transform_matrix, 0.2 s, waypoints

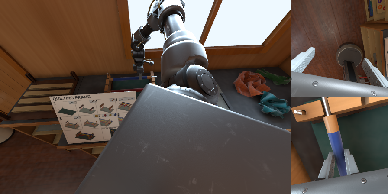R 399 -633 104, -1 0 -100, -51 86 0, 23. L 538 333 417, 0 0 -100, 0 -100 0, 110. Base. Head -64 53. Camera 82 -67 700, 26 -55 -80, -90 -44 0
right matrix: -0.858 -0.513 -0.009 0.399 -0.513 0.858 -0.005 -0.633 0.010 0.001 -1.000 0.104; gripper: 0.023
left matrix: 1.000 0.000 0.001 0.538 0.000 -1.000 0.000 0.333 0.001 0.000 -1.000 0.417; gripper: 0.110
base: 0.000 0.000 0.000
head: -1.120 0.919

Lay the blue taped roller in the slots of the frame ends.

right matrix: -0.858 -0.513 -0.001 0.400 -0.513 0.858 -0.001 -0.632 0.001 0.000 -1.000 0.102; gripper: 0.036
left matrix: 1.000 -0.001 0.001 0.538 -0.001 -1.000 0.000 0.332 0.001 0.000 -1.000 0.417
